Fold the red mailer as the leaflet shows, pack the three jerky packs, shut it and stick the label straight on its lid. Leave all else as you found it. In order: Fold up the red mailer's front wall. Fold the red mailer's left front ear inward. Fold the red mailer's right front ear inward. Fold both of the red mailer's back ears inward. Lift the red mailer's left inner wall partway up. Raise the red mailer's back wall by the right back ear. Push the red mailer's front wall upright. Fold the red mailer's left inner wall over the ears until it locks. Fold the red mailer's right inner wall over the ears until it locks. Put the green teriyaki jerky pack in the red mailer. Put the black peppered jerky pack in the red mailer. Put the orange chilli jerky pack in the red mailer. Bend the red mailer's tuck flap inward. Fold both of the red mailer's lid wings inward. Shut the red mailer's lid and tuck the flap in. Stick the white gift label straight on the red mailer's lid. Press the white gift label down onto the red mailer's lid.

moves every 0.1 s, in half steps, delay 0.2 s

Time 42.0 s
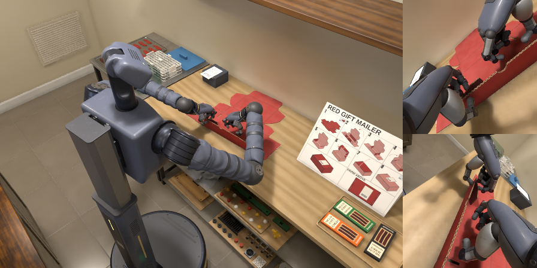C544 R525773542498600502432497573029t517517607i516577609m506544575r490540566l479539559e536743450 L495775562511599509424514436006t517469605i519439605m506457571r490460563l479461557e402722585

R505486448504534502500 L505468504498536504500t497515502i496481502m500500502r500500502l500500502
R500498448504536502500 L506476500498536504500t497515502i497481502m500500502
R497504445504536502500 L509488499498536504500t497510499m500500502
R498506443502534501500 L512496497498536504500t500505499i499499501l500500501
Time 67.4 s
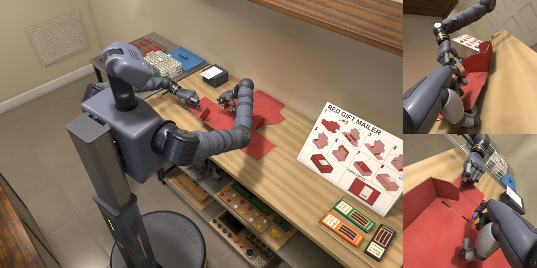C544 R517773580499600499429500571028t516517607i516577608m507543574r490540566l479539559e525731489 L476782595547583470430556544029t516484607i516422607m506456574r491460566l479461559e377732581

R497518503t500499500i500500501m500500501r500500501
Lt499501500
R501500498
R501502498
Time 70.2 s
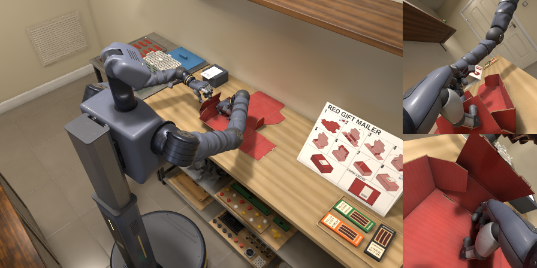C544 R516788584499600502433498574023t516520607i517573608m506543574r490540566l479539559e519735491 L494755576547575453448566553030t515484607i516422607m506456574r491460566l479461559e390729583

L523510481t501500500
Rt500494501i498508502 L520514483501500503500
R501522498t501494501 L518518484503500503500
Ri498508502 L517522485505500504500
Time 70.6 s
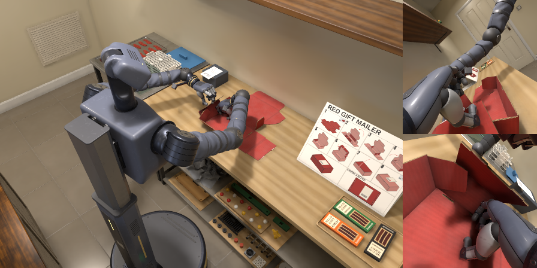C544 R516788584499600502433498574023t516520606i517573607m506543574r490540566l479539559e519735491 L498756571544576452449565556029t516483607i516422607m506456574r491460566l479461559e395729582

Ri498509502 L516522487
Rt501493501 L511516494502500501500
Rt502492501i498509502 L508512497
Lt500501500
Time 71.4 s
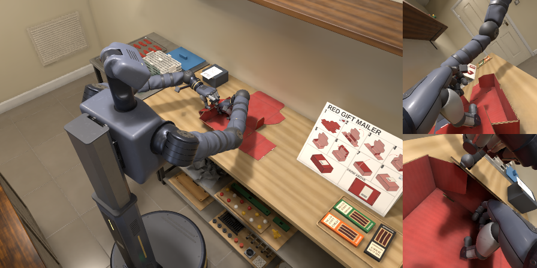C544 R516788583499600501433498574023t516521606i516575607m506543574r490540566l479539559e519735491 L501759567542579455447561559029t517483606i516422607m506456574r491460566l479461559e398730582

R500502496t502488500i498511501 L462460554521486522500t499512513i499489516
R505482487t500493500i499504501 L475452539519482521500t499516516i499492515
R530460465t499506498i501491498m500500498r500500498l500500499 L490468519512486514500t499509511
R553444446t499516497i502483496m500500497r500500497l500500497 Lt499501504i500499502
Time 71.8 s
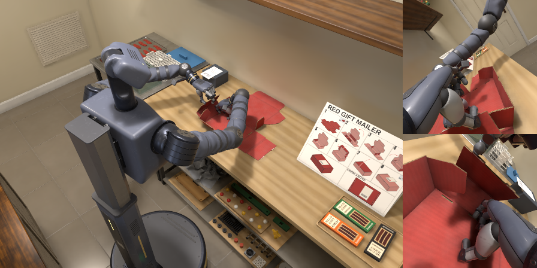C544 R515787584500600500433500574035t517513608i515584609m506543574r490540566l479539559e519735491 L495755575534588467437548561037t516488613i515416616m506456574r491460566l479461559e391721587

R557434442t500519495i503481494m500500497r500500497 Lt500498501
R553428451500500500500t500498500i500502500m500500502r500500501l500500501e551478456 L503500499502502501500i500495502
R560442460504500495500t499491502 L514498493510506508500t502509501i500491502
R571462465508500492500 L527494483518508519500t500509501i500492501
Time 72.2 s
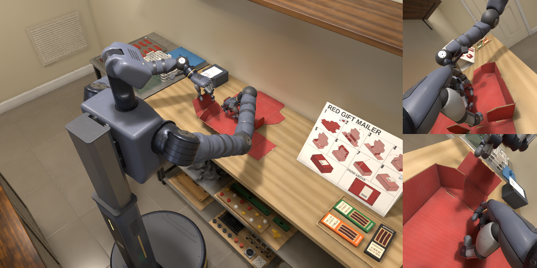C544 R525776574500600500433500574015t517525605i517568605m506543572r490540564l479540557e528735481 L494751578530592474431540560048t515496624i515411624m506456574r491460566l479461559e388716588

R578474465508500490500 L533492477523508523500
R578474465509500489500t501504500i500496501 L533494477524510525500
R575478467510500487500t501506499i501490500 L532498481522510525500e567454496
R573488472509500484500i500495500 L531504478521508522500t500502500i500498500
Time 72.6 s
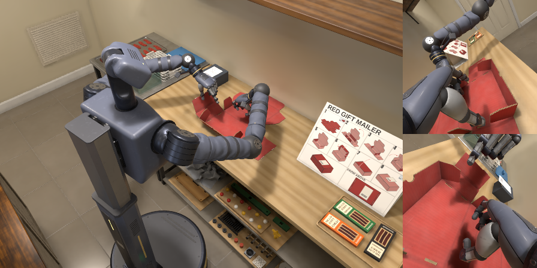C544 R540766566505600505433500574028t516517607i516577607m506543574r490540566l479540559e536731473 L498750575519597483430525567061t515505625i515402626m506456574r491460566l479461559e397711589

R559512484505502478500i500495500 L538522471519506517500
R544530493503504473500i500497500 L547542461513504510500
R524526499501502481500t500501500 L548558457508502506500
Rt500503500i500499500 L547570457
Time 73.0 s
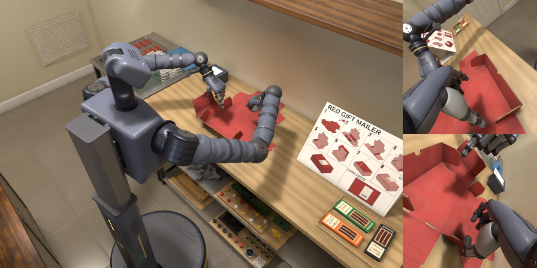C544 R556764560518598511434504575018t517523606i517569607m506543575r490540566l479540559e540729466 L505752571502600498432502573064t515507625i515400625m506456574r491460566l479461559e412703587

L544576458502500501500e553530468
Rt501504499i501495498m500500499 L539578464502500501500
Rt501502500i500499500m500501500 L525580478502500501500
Rt501504499i501496499m500500499 L508578491
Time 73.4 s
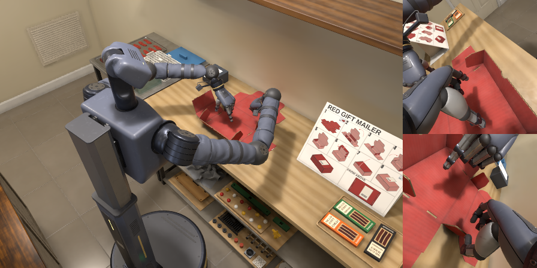C544 R559768560526596512435508575015t517525606i517567608m506543575r490540566l479540559e540730465 L515767562498600502433497574064t515507625i515400625m506456574r491460566l479461559e424709581

Rt500500501i500502501m500500501 L501558498
L498536499
Ri499503501 L500526500
L498528499
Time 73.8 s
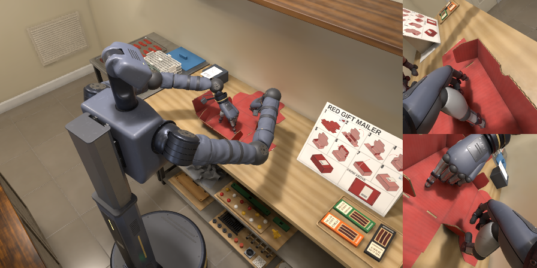C544 R559768560526596512435508575010t518529606i518564607m506543574r490540566l479540559e540730465 L519783559497600502433496574064t515507625i515400625m506456574r491460566l479461559e429717575

L498530499
Lt500494501i500506501
Lt501484503i501515503m500500497r499500498l500500498
Lt501474503i501525503r500500497
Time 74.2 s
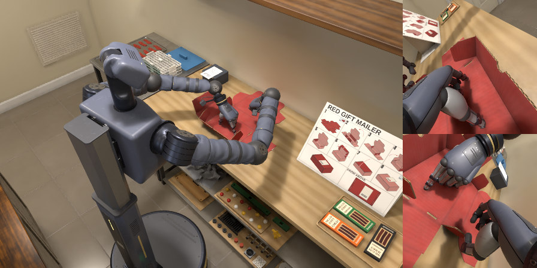C544 R558767560526596512435509575012t517527607i517567608m506543575r490540566l479540559e540730465 L519784558500600501433500574065t514507624i514400625m506456574r491460566l479461559e429719574

Lt501480503i501519503m500500497r500500497l501500497
Lt501484501i501516502m500500497r500500497
R505504504 Lt501488501i501513502m500500497r500500497l501499498
R506506507 Lt501490501i501512502m500500497r500500497l500500498
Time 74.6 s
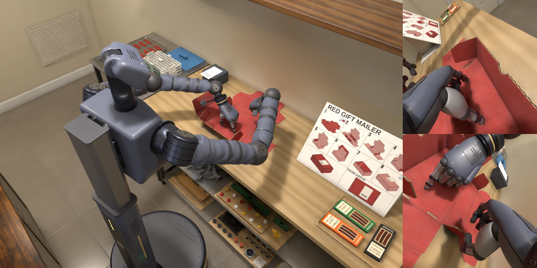C544 R559767560526596512435508576012t517527607i517567608m506543575r490540566l479540559e540730465 L519784558500600501433499574056t514501626i514404626m506456571r490460563l479461557e429719574

R507506505 Lt501494501i501509502m500500497r500500497l500500498
Lt501497500i501506501m500500497l500500498
Lt501498500i501505501m500500497r500499498l500499498
Lt501494501i501508501m500500497
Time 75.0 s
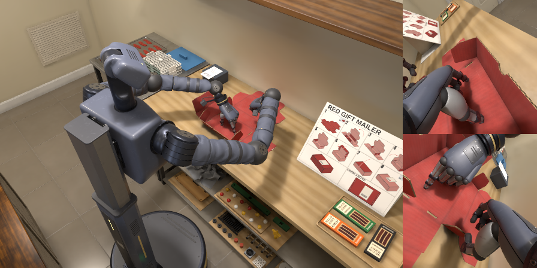C544 R559768560526596512435508575012t517527607i517567608m506543575r490540566l479540559e540730465 L519784558500600501433499574055t515500626i515404626m506456567r490460559l479460554e430719574

R505508504 Lt501495501i501506501m500499498l500499499
R512522503500502500500 Lt500496501i500504501r499499499l500499499
R517538501503502499500 Lt500495501i500505501
R516546504503500497500 Lt501493501i501507501r500499499l500499499
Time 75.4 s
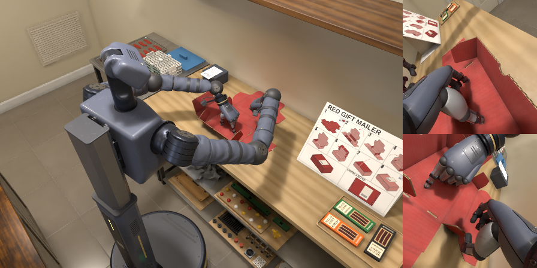C544 R559768560526596512435508576012t517527607i517567608m506543575r490540566l479540559e540730465 L520784558500600501433499574055t515501626i515405627m506455563r491460558l479459552e430719574

R510542508503500497500 Lt501491501i501511502r500498499
R506528507501500498500 Lt501489501i501514502
Lt501492501i501511502
Lt501491501i501512502
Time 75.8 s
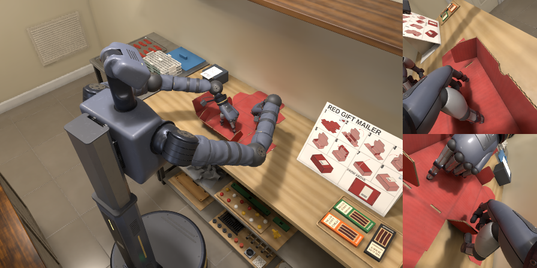C544 R562776560528595514436508576012t517527607i517567608m506543575r490540566l479540559e539733465 L519784558500600501433499574055t515500626i515404626m506455563r490458556l478458551e429719574

Rt500505500i500495500
hold
Ri501495500
Ri501495500
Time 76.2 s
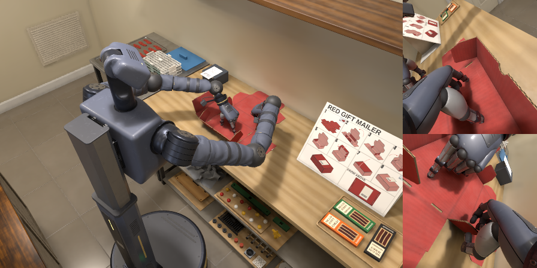C544 R562777561529595514436508576009t517530607i518564608m506543575r490540566l479540559e538733465 L519784558500600501433499574055t515499626i515404626m506455563r490457556l478458551e430719574

Rt500501500i501495500
Rt500502500i500495500
Rt500503500i500495500
Rt500503500i500495500
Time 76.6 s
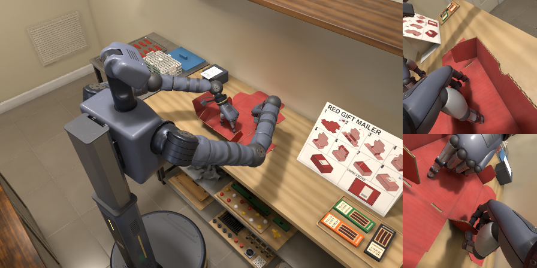C544 R562777561529595514436508576003t517533607i519558608m506543575r490540566l479540559e538733465 L519784558500600501433499574055t515499626i515404626m506455563r490457556l478458551e430719574

Rt500503500i501495500
Rt500503499
R501502503t500499499i500499499
R493498501t501508495i501491494m500500498r500500499l500500499
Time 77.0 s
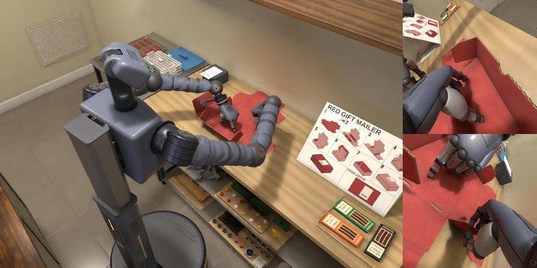C544 R562777561529595514436508576000t517536607i519553609m506543575r490540566l479540559e538733465 L519784558500600501433499574055t515499626i515404626m506455563r490457556l478458551e430719574

R485496500t503517489i504484487m500500497r500500497l500500497
R483494495t503522485i502481484m500500497
R486496487t503521486m500500497r500500497l501501498
R485496483502500496500t504522485i504480484m500500497r500500497l501501498
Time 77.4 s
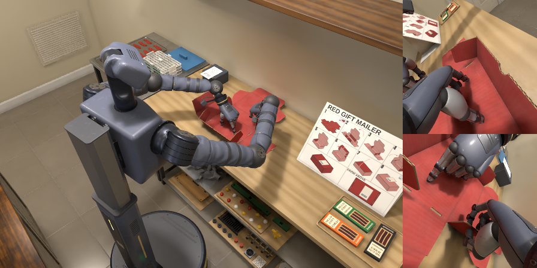C544 R559776560528595514436508576000t517537606i521551608m506544572r490540564l478540557e538733464 L519784558500600501433499574055t515499626i515404626m506455563r490457556l478458551e430719574

R482496481505500493500m500500497l501501498
R478500480508500492500m500500497r500500497l500500498
R477504477508500492500m500500497l500500498
R477508477506500492500t504522484i505480482m500500497r500501497l500500498
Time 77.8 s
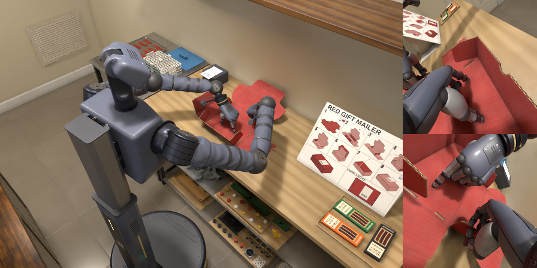C544 R556774557532593517436508576000t517537607i519551609m506545569r490540560l479541554e539735458 L519784558500600501433499574055t515499626i516403627m506455563r490457556l478458551e430719574

R477514477506500492500
R477518477506500492500m500500497l500501498
R479522478506500492500r499501499
R481528479506502492500
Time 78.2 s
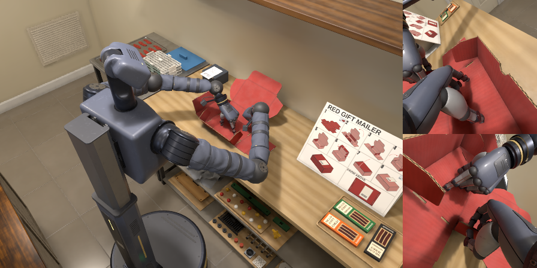C544 R551774553539589524436507577000t516537607i519551609m506546565r491541557l479541552e539739450 L519784558500600501433499574055t515499626i516403627m506455563r490457556l478458551e430719574

R482530481506502492500
R485532483505500493500r500502499
R488532486504500495500
R493530491
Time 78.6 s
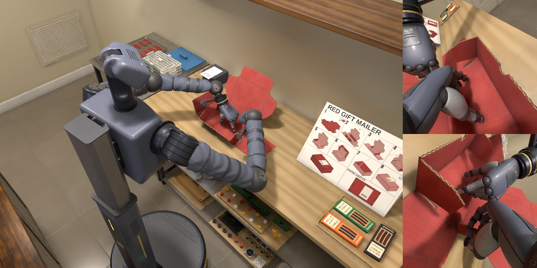C544 R547776550546584530437507578000t517537607i519551608m507546561r490542556l478542551e537742442 L519784558500600501433499574055t514499626i515403626m506455563r490457556l478458551e430719574

R498526495499500497500
R502522496498500499500
hold
R506516500
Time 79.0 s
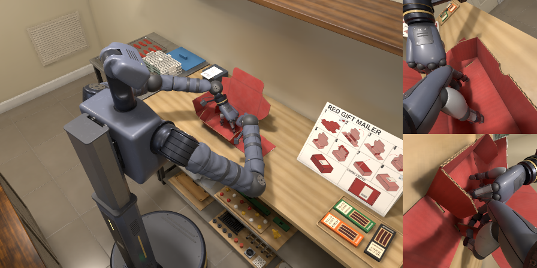C544 R545779548549581533437507577000t517537607i519551608m507546562r490543556l478542551e536744438 L519784558500600501433499574055t514499626i515403626m506455563r490457556l478458551e430719574

hold
L495522507t501487501i500516502
L493488506502502505500t502476500i501527501e493480512
L489448506501504503500t502476500i502529501e483460525
L484416502498502499500t501484498i501518498
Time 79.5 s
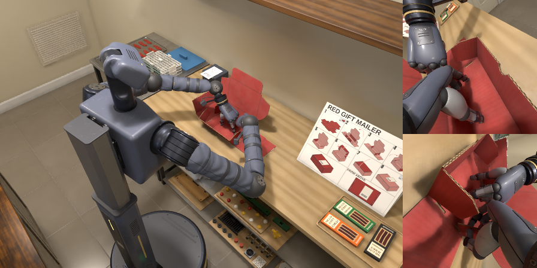C544 R545779548548581533437506577000t518537607i519551608m507546562r490543556l478542551e536744437 L519784558500600502433498574054t514498626i515403626m506455563r490457556l478458551e429719574

L473412493494500498500t501491497i501509497
L457438473496500498500t499522498i498476498m500502511r500503510l501503509
L444464453t499520494i498480493
L439492439t500509485i500493481e451486525
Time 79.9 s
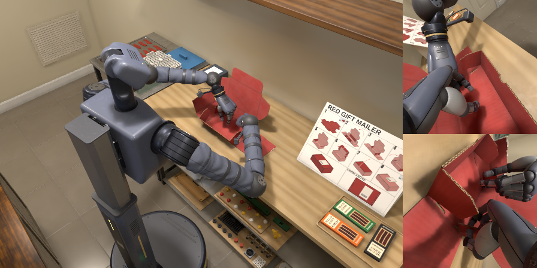C544 R545779548548581532437507577000t518537607i519551608m506546562r490543556l478542551e536744437 L515769557500600500434500575012t516472625i517435626m506455563r490457556l478458551e423711581

L444516437t500496483i501506483e463492517
L459548452t500493492i500502497
L477564473t500491497i501508497m500500498r500499498l500500498
L491544490t499499500i500502498m500499500r500499500l500500499
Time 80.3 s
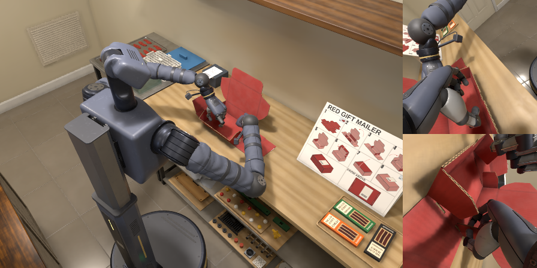C544 R545779548548581532437507577000t518537607i519551608m506546562r490543556l478542551e536744437 L502765545501600501434500575031t516485612i516422610m506457574r490460566l479461560e413707586

Lt500495498i501507495m500500498r500500498l500500498
L504502502t500504498i499496499m500500501r500500501l500500501
R502502501500500500500
Ri505481484m500499501 L502502501i499495500
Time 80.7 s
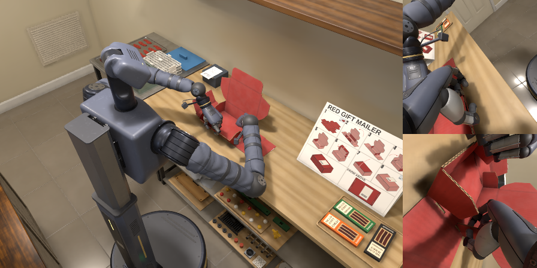C544 R545779548548581532437507577000t518537607i519551608m506546562r490543556l478542551e536744437 L498774541500600500434500575023t515480609i516427608m506456573r490460565l479461559e411712586

hold
hold
hold
R503512497 L502502501
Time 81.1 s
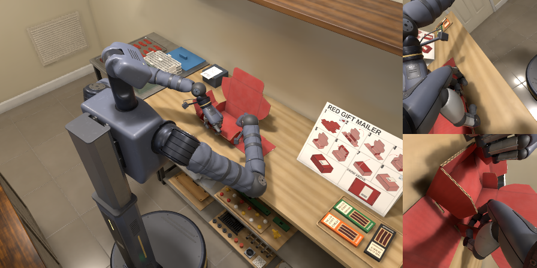C544 R545779548548581533437507577000t518537607i519551608m506546562r490543556l478542551e536744437 L499774541500600500434500575028t516483607i516423607m506457574r490460566l478461560e411712586

R504518495497502501500 L502504501
R504520495
hold
hold
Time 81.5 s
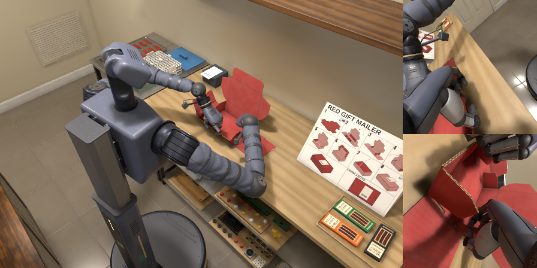C544 R545779548549581532437507577000t518537607i519551608m506546562r490543556l478542551e536744437 L498774541500600500434500575029t516483607i516423607m506457574r490460566l478461560e411712586

hold
L502502501
hold
L504504502
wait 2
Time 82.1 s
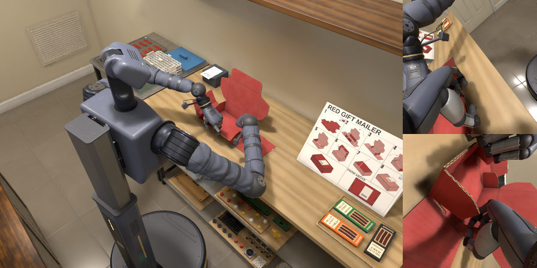C544 R545779548549581532437507578000t518537607i519551608m507546561r490543556l478542551e536744437 L498774541500600500434500575029t516483607i516423607m506457574r490460566l478461560e411712586

hold
L512512507500508500500
L520522515500514500500
L526510520500510500500
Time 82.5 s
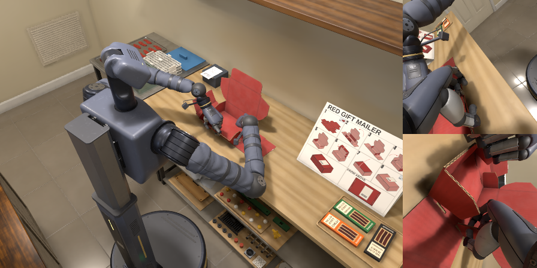C544 R545779548549581532437507578000t518537607i519551608m507546561r490543556l478542551e536744437 L499775541500600500435500576029t516483607i516423607m506457574r490460566l478461560e411712585

L527492522
L526488522
R501510498499500502500 L523492518
R499512497506502496500 L514494513
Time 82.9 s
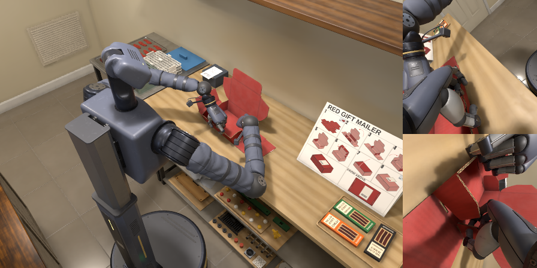C544 R545780548549581532437507578000t518537607i519551608m507546561r490543556l478542551e536744437 L504776546500600500440500580029t517484607i516423607m506457574r490460566l478461560e415714583

R498514495513504490500 Lt499500499
R497514492516504487500 L502500501
R497512492519504486500
R496508494522502483500
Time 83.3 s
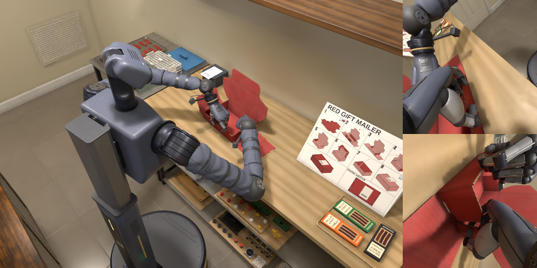C544 R545780547553576537439505579000t518537607i519551608m506546561r490543556l478542551e534746434 L506775548500600500440500580029t516483607i516423607m506457574r490460566l478461560e417714583

R498506495525500478500 Lt499500500
R497506497525498476500
R497506497525498478500 Li500500501
R499506497515498485500 Lt501500500
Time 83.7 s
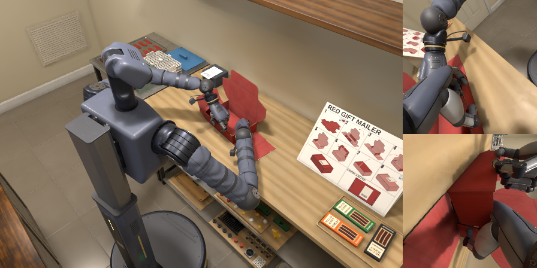C544 R545780547563561548440500580000t518537607i519550608m506546561r490543556l478542551e529750427 L506775548500600500440500580029t516483607i516423607m506457574r490460566l478461560e418714582

hold
R500514500504500495500
Li500500499
hold
